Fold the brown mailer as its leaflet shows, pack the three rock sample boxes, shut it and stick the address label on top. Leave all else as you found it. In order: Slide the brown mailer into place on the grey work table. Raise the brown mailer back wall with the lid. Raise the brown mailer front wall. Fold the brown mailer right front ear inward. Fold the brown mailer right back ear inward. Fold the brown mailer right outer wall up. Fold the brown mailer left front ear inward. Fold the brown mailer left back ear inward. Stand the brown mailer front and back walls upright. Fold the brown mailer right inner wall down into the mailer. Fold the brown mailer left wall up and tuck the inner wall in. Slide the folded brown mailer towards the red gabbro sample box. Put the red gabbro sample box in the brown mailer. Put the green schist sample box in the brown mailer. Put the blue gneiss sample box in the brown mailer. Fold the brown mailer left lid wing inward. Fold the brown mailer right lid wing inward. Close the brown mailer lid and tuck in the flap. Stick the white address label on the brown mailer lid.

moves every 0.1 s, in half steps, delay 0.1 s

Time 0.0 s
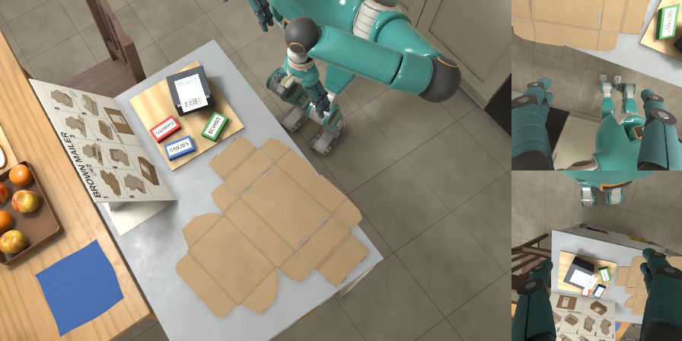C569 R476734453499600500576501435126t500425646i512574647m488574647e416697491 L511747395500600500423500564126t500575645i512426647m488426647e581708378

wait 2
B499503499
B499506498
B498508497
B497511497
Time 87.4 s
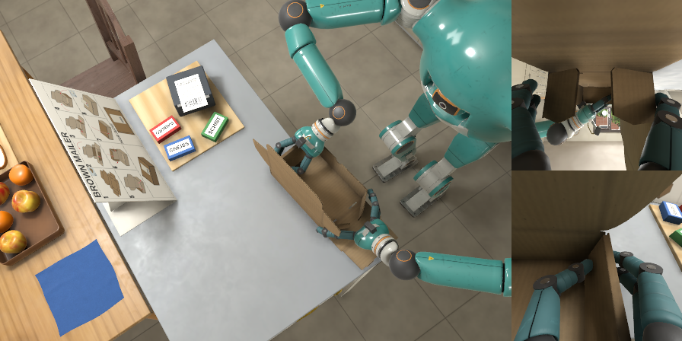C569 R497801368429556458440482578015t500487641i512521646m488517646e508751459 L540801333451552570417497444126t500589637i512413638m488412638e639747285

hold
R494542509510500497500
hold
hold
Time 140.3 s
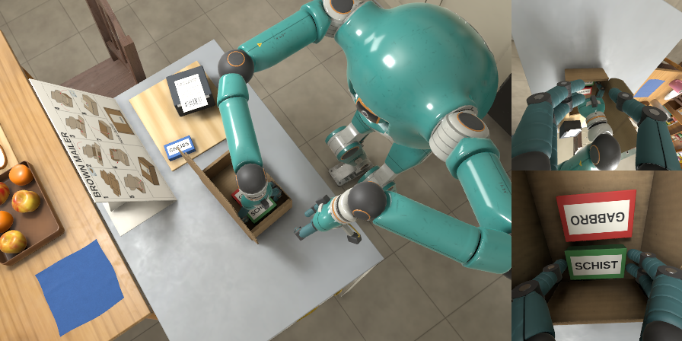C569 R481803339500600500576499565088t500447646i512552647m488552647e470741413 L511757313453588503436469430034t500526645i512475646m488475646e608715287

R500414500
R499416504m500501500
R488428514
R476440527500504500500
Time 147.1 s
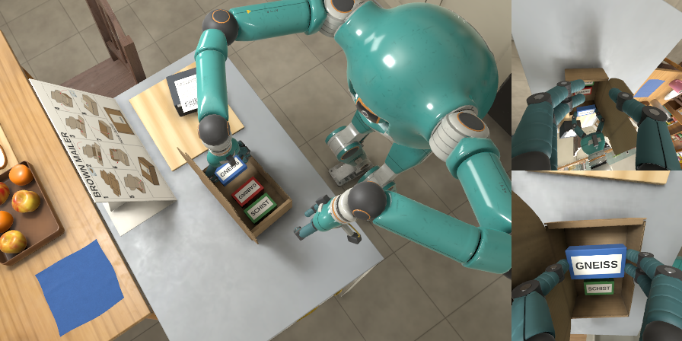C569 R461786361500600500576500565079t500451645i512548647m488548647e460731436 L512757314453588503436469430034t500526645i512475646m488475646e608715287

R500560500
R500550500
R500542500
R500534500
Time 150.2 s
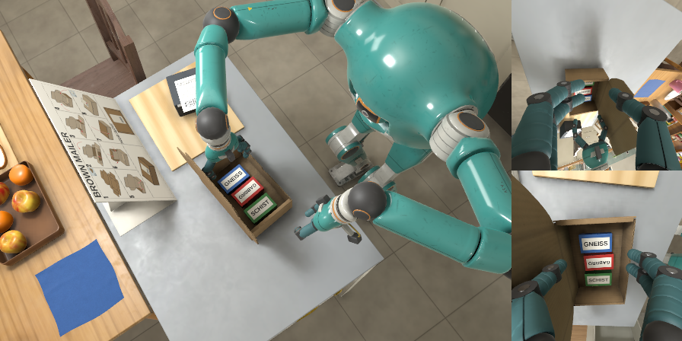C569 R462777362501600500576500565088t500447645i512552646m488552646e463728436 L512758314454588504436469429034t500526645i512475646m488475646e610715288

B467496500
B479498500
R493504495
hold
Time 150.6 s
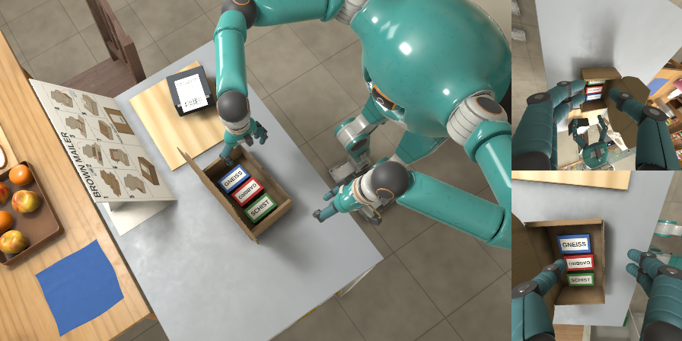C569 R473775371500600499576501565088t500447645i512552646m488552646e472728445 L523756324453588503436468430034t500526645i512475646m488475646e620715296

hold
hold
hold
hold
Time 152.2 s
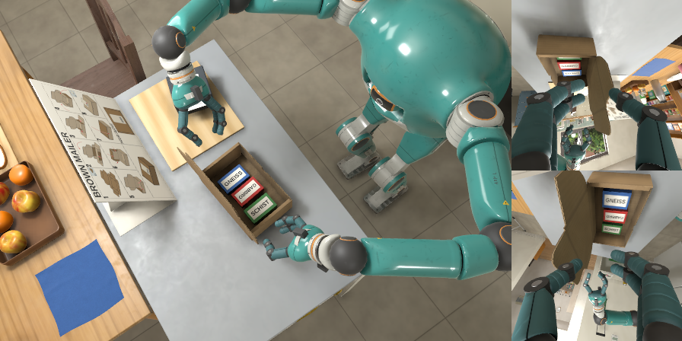C569 R451742366525577441573525564040t500470646i512528647m488528647e469729460 L492759306438570534437480425034t500526645i512475646m488475646e603723293

R457480463t500507499i500497499m500497499 L477502482
R460484465t500502500i500501500m500501500 L482498486
R473490476499500502500t500502500i500498500m500498500 L489500489
Rt500500501i500501501m500501501
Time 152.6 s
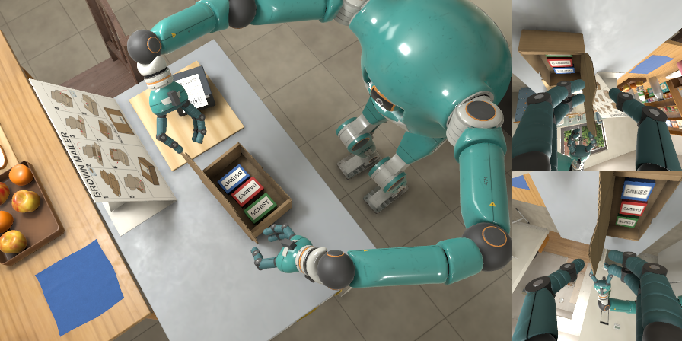C569 R442736358527574438573527563034t500474645i512525646m488525646e473724444 L487759302437568536437481425034t500526645i512475646m488475646e597725294

hold
hold
hold
hold
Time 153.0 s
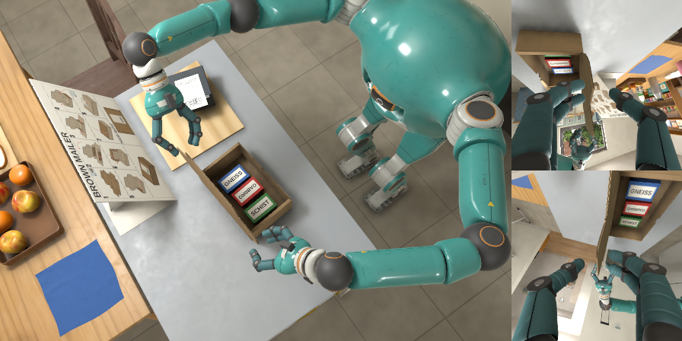C569 R440736357526574438573527563034t500474646i512525647m488525647e475723441 L486759301436568536437481425034t500526645i512475646m488475646e596725294

hold
L498498499
hold
hold
hold
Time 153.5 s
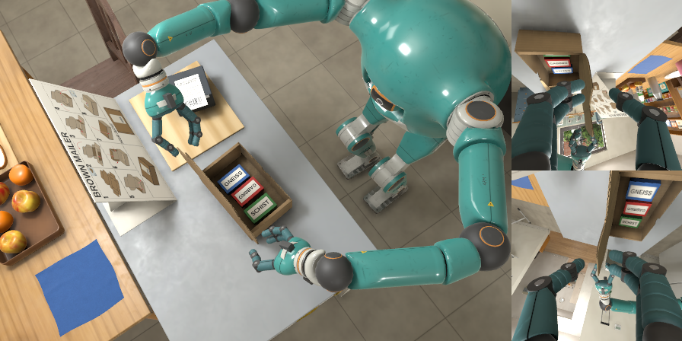C569 R440736357526574438573527563035t500474646i512525647m488525647e474723441 L486759301436568536437481425034t500526645i512475646m488475646e596725294

R506514491t500503500i500498500m500498500 L492512510502500501500t500495500i500505500m500504500
R511528483t500506499i500496499m500496499 L484526517
R513534479t500504500i500496500m500496500 L481532520500498500500m500504500
R513534479t500505499i500496499m500496499 L483530521t500496499
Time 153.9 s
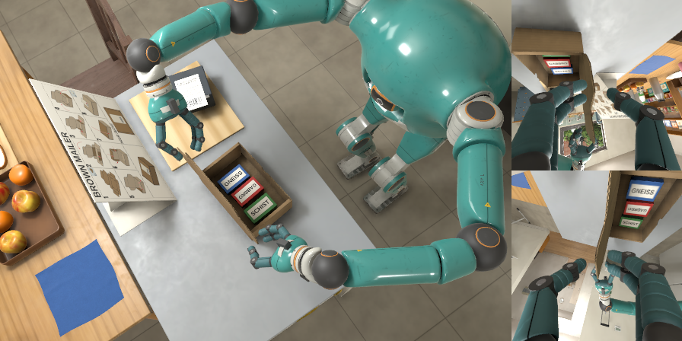C569 R442740355526574438573527563029t500477645i512523646m488523646e474725442 L484763303436568536437481425027t500522645i512479646m488478646e595726294

R515534478t500510497i500492498m500492498 L482528523t500499500
R514532480t500502500i500499500m500499500 L483528521501498498500t500496499i500503499m500502499
R509520488t500505498i500496499m500496499 L489518511t500498500i500503500m500502500
Rt500501501i500498501m500498501 L497506503500500500500t500496500i500504500m500504500
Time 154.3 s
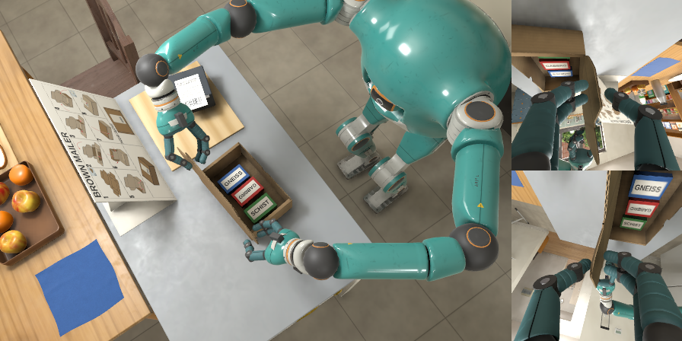C569 R445747351526574438573527563018t500483644i512518646m488518646e472730443 L480769308436568535438482424022t500519645i512481646m488480646e592728294

Rt500502501i500497501m500497501 Lt500497501i500504501m500503501
R500498500i500497501m500497501 Lt500496500i500504500m500504500
Rt500503501i500496500m500496500 Lt500496500i500505500m500504500
Rt500504500i500495500m500495500 Lt500495500i500505500m500505500
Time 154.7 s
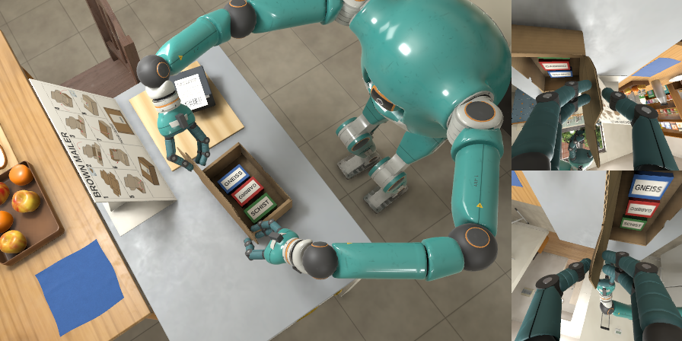C569 R445747351526574438573527563013t500485645i512515647m488515647e472731443 L480769308436568535438481424014t500515645i512485647m488484646e591728294

Rt500504500i500495500m500495500 Lt500496500i500505500m500504500
Rt500505500i500495500m500495500 Lt500496500i500505500m500504500
Rt500504500i500495500m500495500 Lt500495500i500501500m500505500
Rt500499500i500500499m500495500
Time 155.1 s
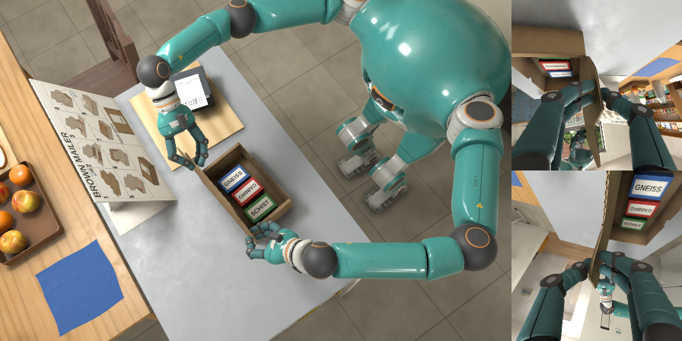C569 R445747351526574438573527563003t500490646i512511647m488509647e472731443 L480769308436568535438481424004t500510645i512490647m488489646e591728294

Rm500495500 Lt500500501m500505500
Rt500507497i500494498m500497498 Lt500495498i500506498m500504498
Rt500514494i500489496m500494496 Lt500489494i500511496m500508496
R500500500497500503500t500518492i500487495m500491495 Lt500484491i500513494m500512494
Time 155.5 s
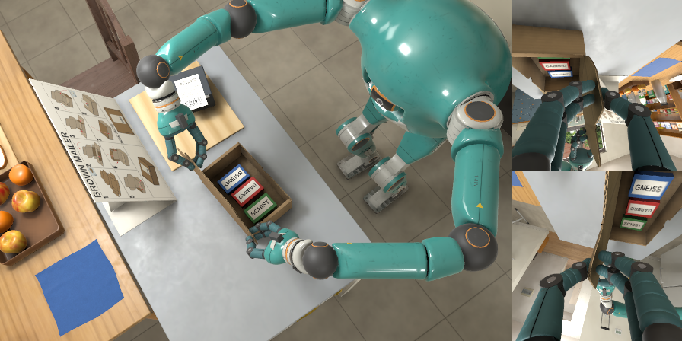C569 R445747350526574438573527563000t500490645i512510646m488505646e472730443 L480769308436568535438481424001t500508646i512491647m488491647e592728294

R505504504488502514500i500487495m500490495 Li500512495
R511506511479502526500t500515493 Li500513495
R513510516473500530500 L498500499501500498500i500512495
R512512513472500532500m500491496
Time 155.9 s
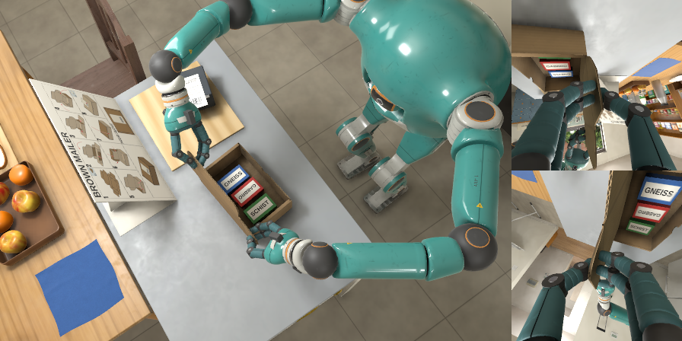C569 R446747352516569430569544558000t500491645i512510646m488505645e469734452 L480769308436568536438482424000t500507645i512492646m488491646e591728294

R510516513472500532500 L497500497
R511520511472500532500i500486494m500493497 L497500497503500499500
R509526510474500533500 L497500497
R507530509474500533500t500517491m500495497 L497500497503498499500
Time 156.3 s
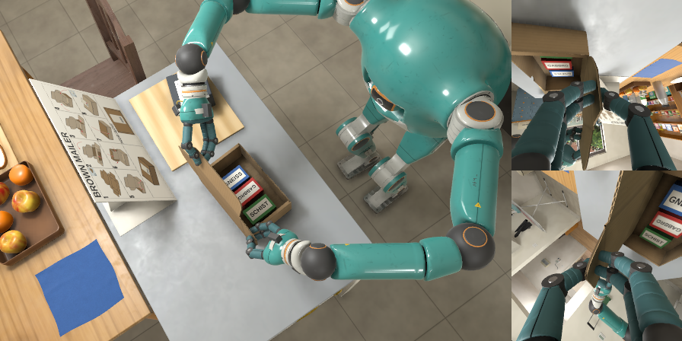C569 R449748354501554416555570546000t500490646i512509646m488503645e467740470 L480769308437569537437484424000t500507645i512492646m488491646e590728294

R504536506474500533500e503524551 L495500496501498496500
R499540504474500533500i500488495m500496498 L495500496501500496500
R495544502477500532500 L494500493504500495500
R492548499477500532500 L494500493507500494500
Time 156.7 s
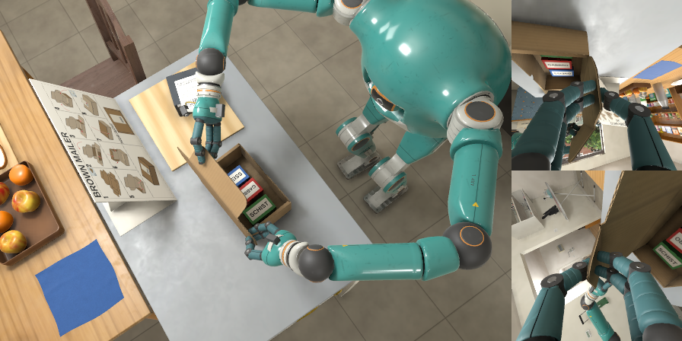C569 R451751355490534406535589528000t500490645i512507645m488503645e468744481 L479769307439569538437486423000t500507645i512492646m488491646e589729295

R489548496475500531500 L494500493505500493500
R487546495476500529500i500492497m500493497 L495500496505500493500
R489536496486502520500 L497500497
Ri500494497m500490495
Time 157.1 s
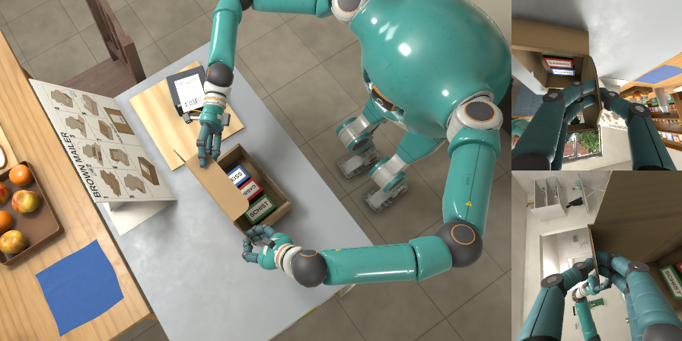C569 R450758354485513402513599511000t500491645i512504645m488507646e468755485 L478769307442571541437493423000t500507645i512492646m488492646e585729296

hold
hold
R494510500503502497500t500513494i500496498m500490496
R494506500504502495500t500505498i500498499m500496499
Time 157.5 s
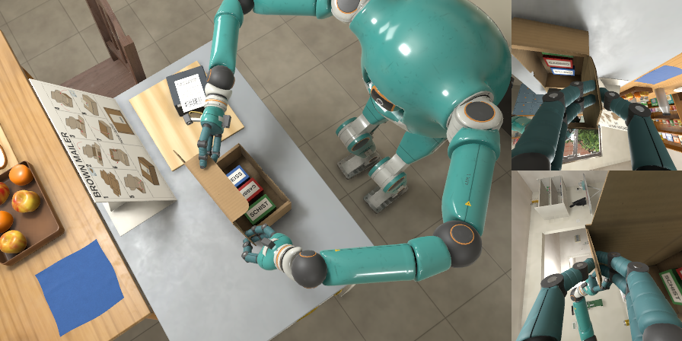C569 R450758354485511402511599509000t500491645i512504645m488507646e469759485 L478769306442571541437493423000t500507645i512491646m488492646e585729296

R496504500507502494500t500499500i500501500m500501500
R496502500507502492500t500498500i500502500m500502500
R496498500508500490500t500498500i500503500m500504500e498466499 L501500498499500502500
R496494500511500489500t500497499i500505500m500505500 L502500501
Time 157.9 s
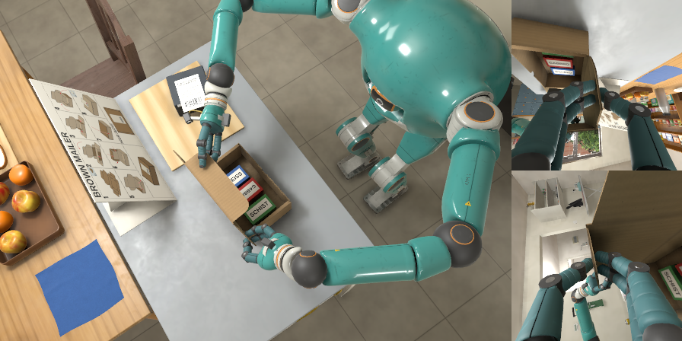C569 R450757354485515402515598513003t500487646i512506645m488508646e468756485 L478769306442571541437493423000t500507645i512491646m488492646e585729296

R496490500512502486500t500490499i500513501m500512500 L504500501497500503500
R498490499515500484500t500481499i500520501m500518500 L504500501496500505500
R500486500515500484500t500481499i500518501 L502500501
R500484500513500484500e499466491 L502500501497500503500
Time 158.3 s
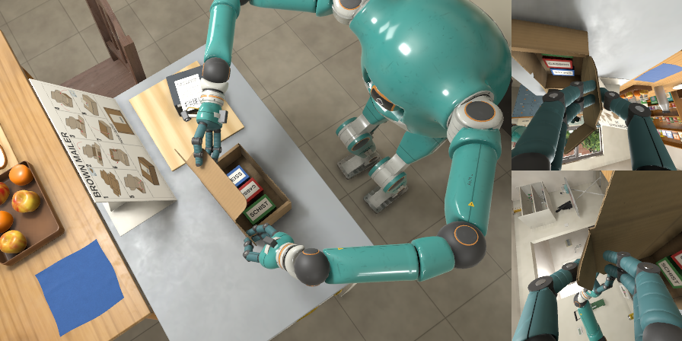C569 R449755354487526404525594522032t500472645i512521646m488522646e468748484 L478769307441570539437489423000t500507645i512492646m488492646e587729295

R500484504512500486500t500499500e499474491 L504500501497500503500
R500480511512500487500t500504500e501480498 L504500501499500504500
R498480521508500490500t500505500 L504500501499500504500
R496476531505500493500 L504500501496500505500
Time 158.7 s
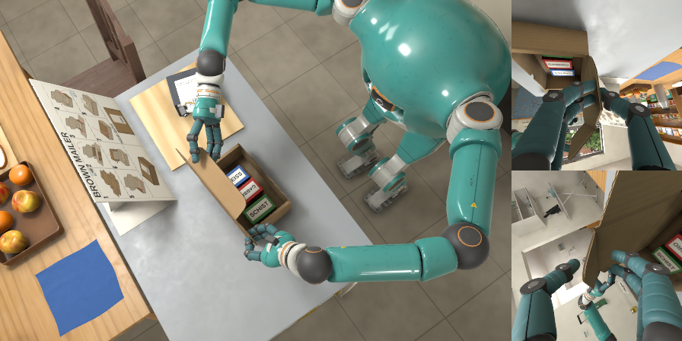C569 R449752356490535407535589530044t500468645i512528646m488528646e468743483 L479769307439569538437487424000t500507645i512492646m488492646e588729295

R496480543
R490482552503500497500t500503500i500496500m500496500 L503498503497500503500
R481488548506502490500t500504500
R475494542510502480500i500496500m500496500 L502500501499498504500
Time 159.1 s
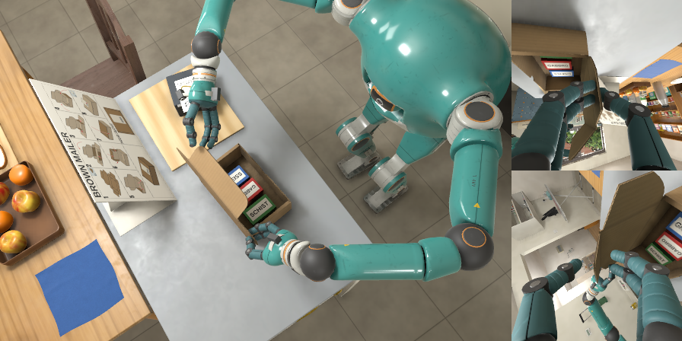C569 R447747366491538408539586532039t500470645i512527646m488527646e470740490 L480769308438569537437483424000t500507645i512492646m488492646e590729294

R468504532516504472500t500504500i500497500m500497500 L502500501
R464514525520504465500t500499500i500501500m500501500 L502500501499500502500
R460518519522504461500t500503500i500497500m500497500
R455520515523506458500i500499500m500499500
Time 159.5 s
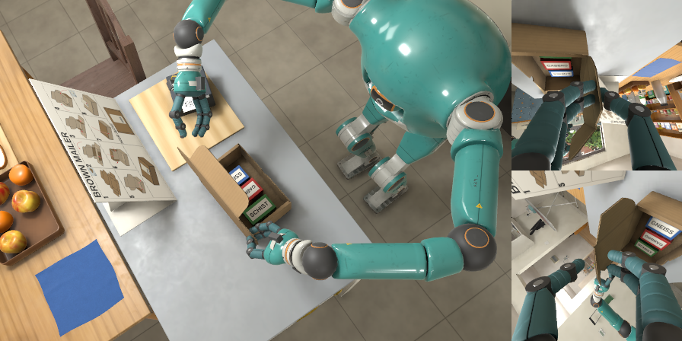C569 R440749373499551414558570541034t500473645i512524646m488524646e470739490 L480769308436568536438482424000t500507645i512492646m488492646e591729294

R455522515526506457500i500497500m500497500
R456524513526506457500t500509498i500493498m500493498 L500500500497500501500
R458526507523506460500t500501500i500499500m500499500
R463526500520506465500t500498501i500502501m500502501 L502500501
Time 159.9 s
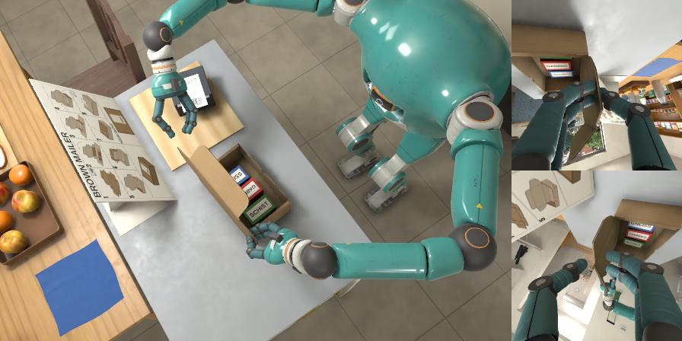C569 R431755376514564424578539548023t500480644i512520645m488520645e468739478 L480769308436568535438481424000t500507645i512492646m488492646e591729294

R470528488517504474500
R478528478511504483500
R487520484
hold
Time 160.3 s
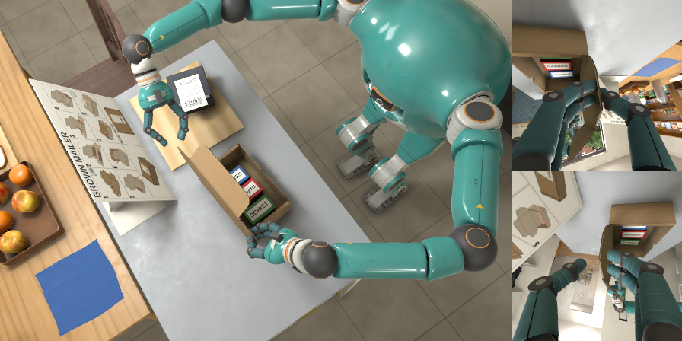C569 R426761373524568431585519549029t500476645i512522647m488523647e467739462 L480769308436568535438481424000t500507645i512492646m488492646e592728294

hold
R500500500500500500500
hold
hold
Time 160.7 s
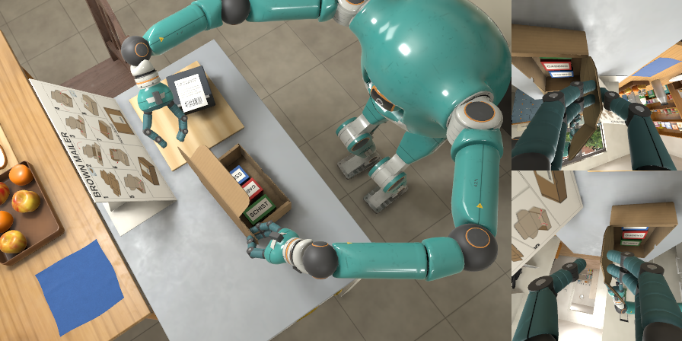C569 R425761373524568431585519549029t500476645i512523647m488523647e467739461 L480769308436568535438481424000t500507645i512492646m488492646e592728294

R507510492499500502500t500504500i500496500m500496500
R515522484t500504499i500497499m500497499
R518528481497500501500t500503500i500497500m500497500
R519526480497500503500t500504499i500496499m500496499
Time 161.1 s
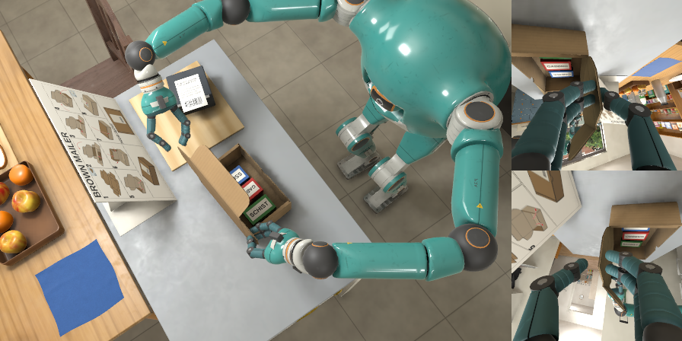C569 R428764371524568430585520549024t500479645i512520646m488520646e467740462 L480769308436568535438481424000t500507645i512492646m488492646e592728294

R521528480t500508497i500493498m500493498
R518526481499500502500t500501500i500498500m500498500
R511516489t500497502i500502501m500502501
Rt500496502
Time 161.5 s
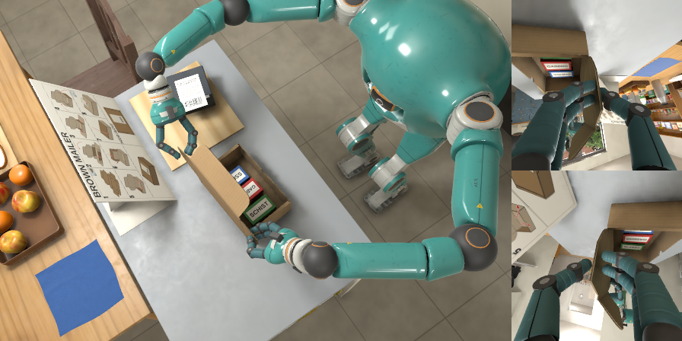C569 R431770367523567430585522549015t500483644i512516646m488516646e466744464 L480769308436568535438481424000t500507645i512492646m488492646e592728294

hold
Rt500504500i500496500m500496500
Rt500505500i500495500m500495500
Rt500505500i500495500m500495500
Rt500505500i500495500m500495500
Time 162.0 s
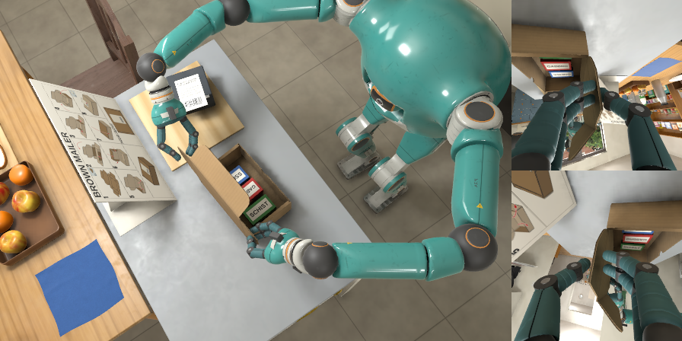C569 R432770367523567430585522548015t500483645i512516647m488516647e466744464 L480769308436568535438481424000t500507645i512492646m488492646e592728294

Rt500505500i500495500m500495500
Rt500505500i500495500m500495500
Rt500505500i500495500m500495500
Rt500505500i500495500m500495500
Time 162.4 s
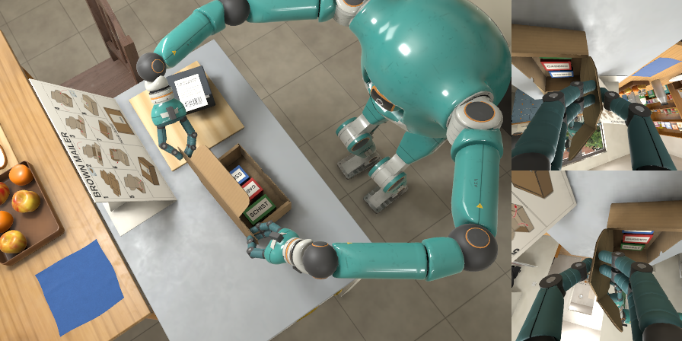C569 R432770367523567430585522548004t500489645i512510647m488510647e466744464 L480769308436568535438481424000t500507645i512492646m488492646e592728294

Rt500503499i500497499m500498499
Rt500508496i500493497m500494497
Rt500514492i500489494m500489494
Rt500515491i500488494m500488494
R500500500500502500500t500516492i500487494m500488495 L500500500500498500500
R507500503500516496500 L504500506503484499500
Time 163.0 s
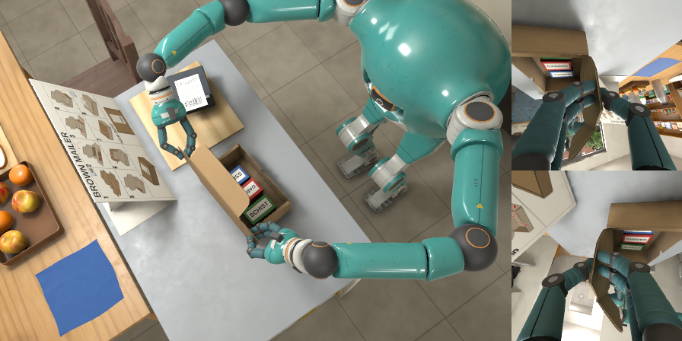C569 R432770367523567430585522549000t500492645i512508646m488507646e466744464 L480769308436568535438481424000t500507645i512492646m488492646e592728294

R514500508501530492500 L510502513505472498500
R520500510502536490500e503482557 L512502518507466499500e526466504
R520500508503536488500 L510504517509466499500
R519502506503534488500 L510504519510466497500
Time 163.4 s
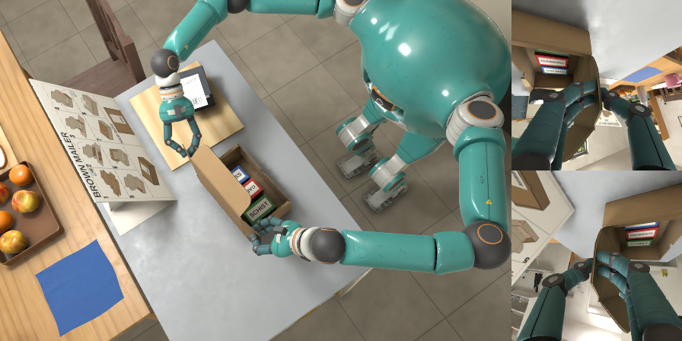C569 R434770368511567427594516529000t500492645i512507646m488507646e467743473 L482769310431568524455485412000t500507645i512493646m488492646e596724294

R521502506499534487500 L509506521512468498500
R526504506495534485500 L510508523514468501500
R528506505492532482500i500490495m500487494 L510510528517470505500
R529508503488528480500 L508512529520470508500
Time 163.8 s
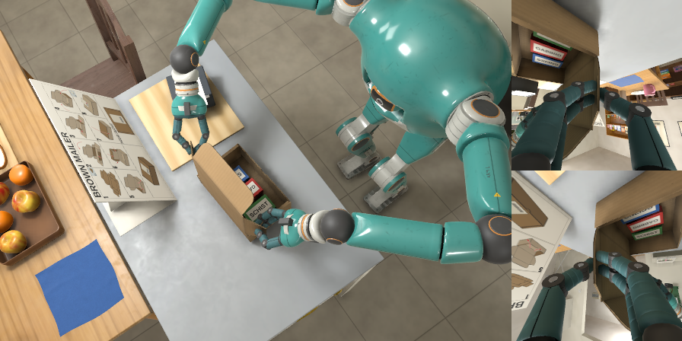C569 R439770370498565424600507504000t500492645i512506646m488508646e468739482 L484769314426566513478494403000t500507644i512493646m488492646e600717296

R528508500487528480500 L505512530524472510500
R525508497487528478500 L503512529525474508500
R522508494486526475500 L500512526525474508500
R521506491486526475500 L497510523527474509500
